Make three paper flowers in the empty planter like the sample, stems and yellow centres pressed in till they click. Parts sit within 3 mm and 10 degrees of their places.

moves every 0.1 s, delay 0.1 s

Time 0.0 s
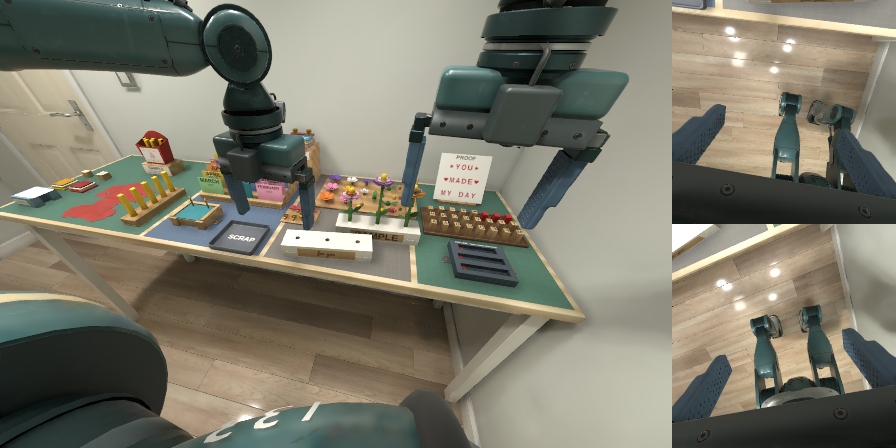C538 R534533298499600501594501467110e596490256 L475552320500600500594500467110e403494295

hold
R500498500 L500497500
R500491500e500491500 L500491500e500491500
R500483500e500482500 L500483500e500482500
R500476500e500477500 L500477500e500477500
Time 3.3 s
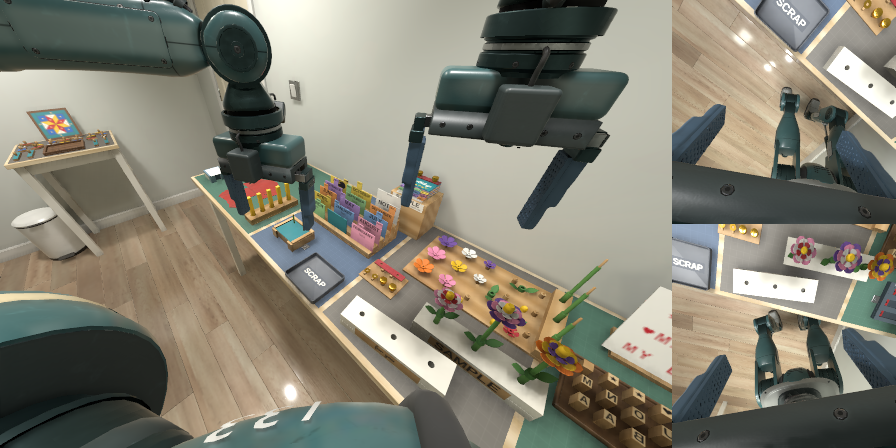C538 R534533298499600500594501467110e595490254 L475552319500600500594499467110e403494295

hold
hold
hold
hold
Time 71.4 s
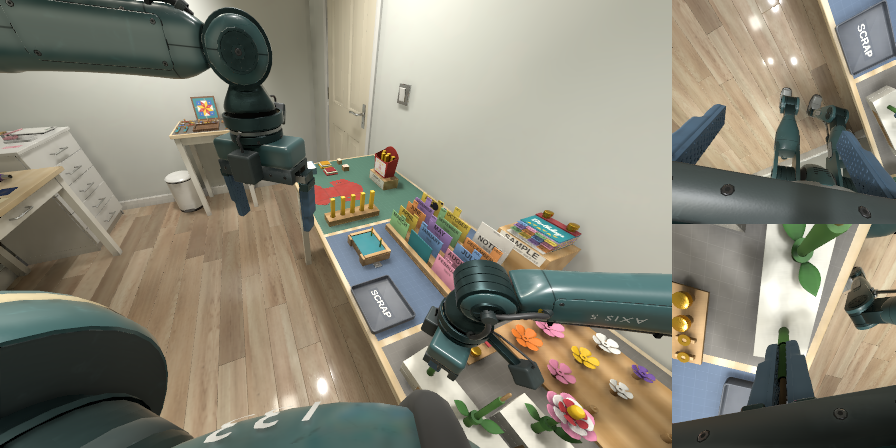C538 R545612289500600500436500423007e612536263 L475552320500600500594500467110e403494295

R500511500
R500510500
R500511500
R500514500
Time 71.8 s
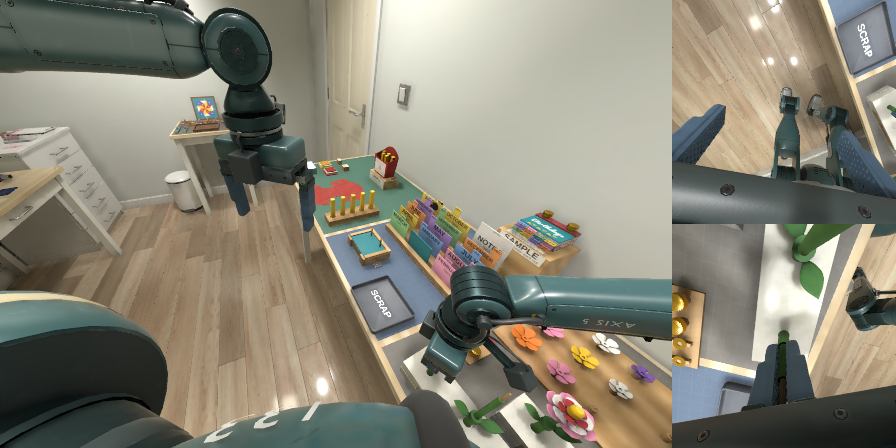C538 R545615289500600500436500423007e612538264 L475552320500600500594500467110e403494295

R501516499
R501515499
hold
hold
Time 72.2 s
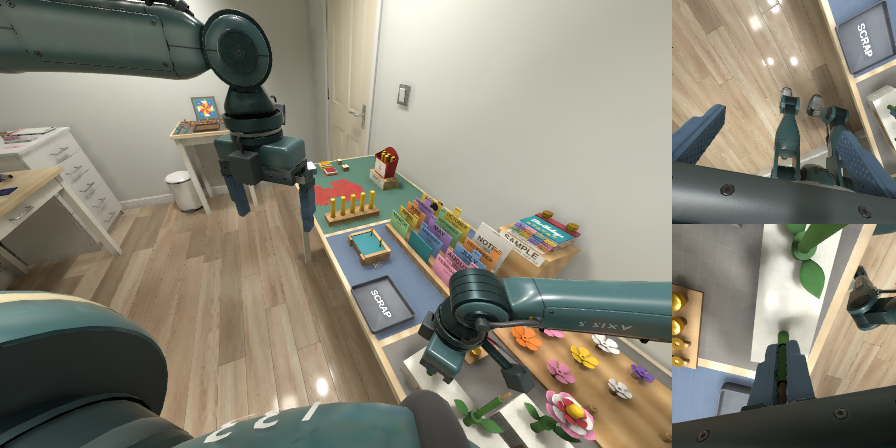C538 R545616290500600500436500423007e612539264 L475553320500600500594500467110e404494295

R501508499
R501502499
R501500499
hold
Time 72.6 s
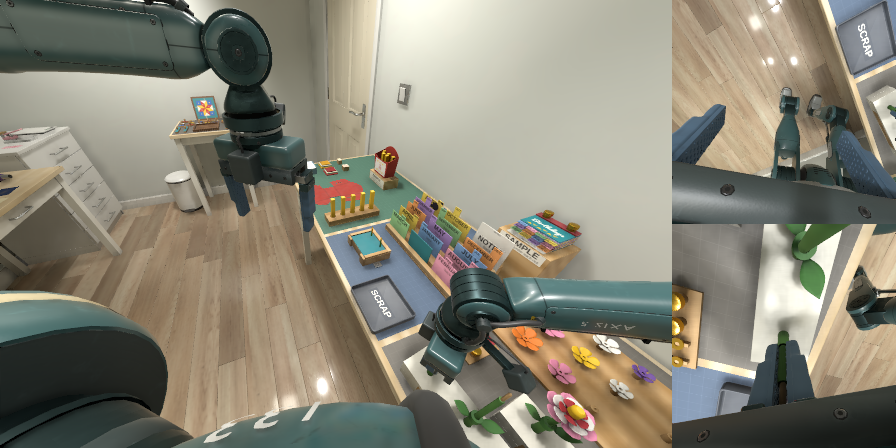C538 R545616289500600500436500423007e612538263 L475553320500600500595500467110e403494295

hold
hold
R501499499499500499509
R501497499
R501495500500500500509
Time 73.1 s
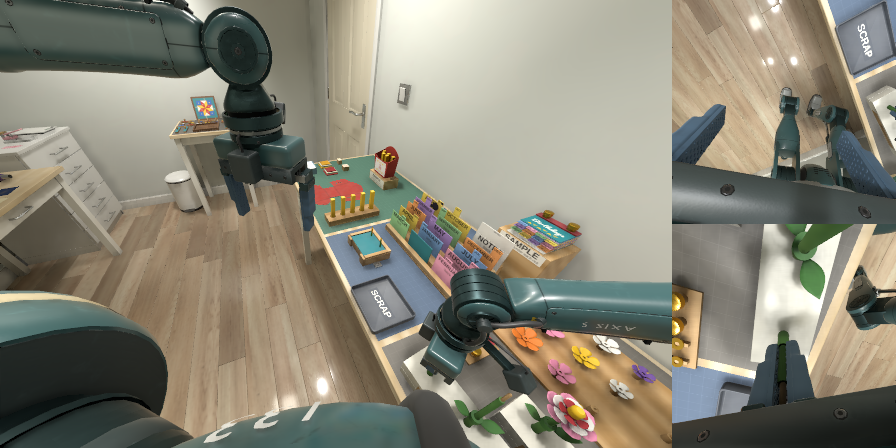C538 R545616289500600500436500423007e612538263 L475552320500600500594500467110e403494295

R500494500500500500509
hold
hold
hold
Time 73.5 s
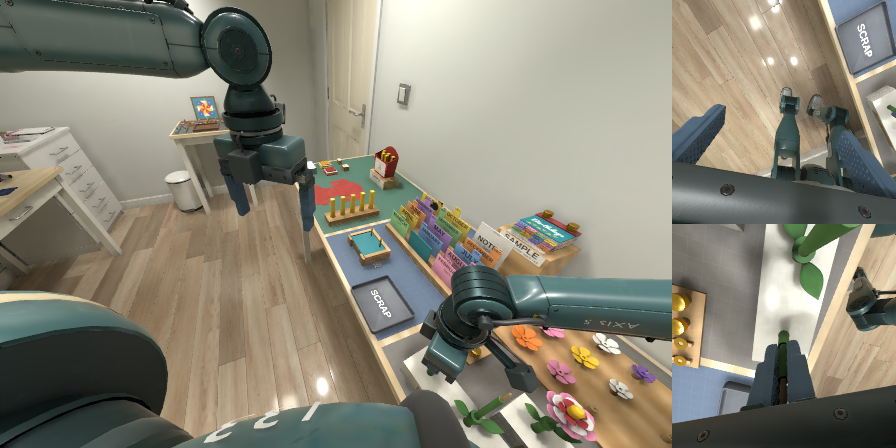C538 R545614289500600500436500423008e612537263 L475552320500600500594500467110e403494295

R500499500500500500513
hold
R500500500
hold
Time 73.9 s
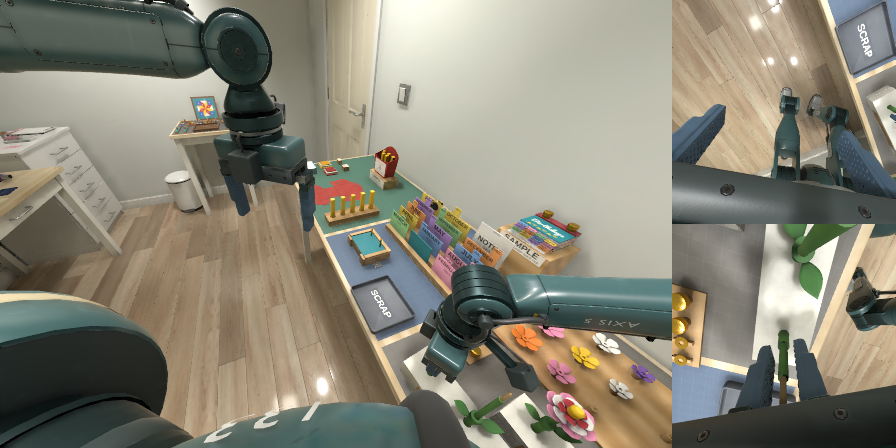C538 R545614289500600500436500423021e612537263 L475552320500600500594500467110e403494295

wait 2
R500488500
R500474500
R501460500e503475494
R504453499500500500504
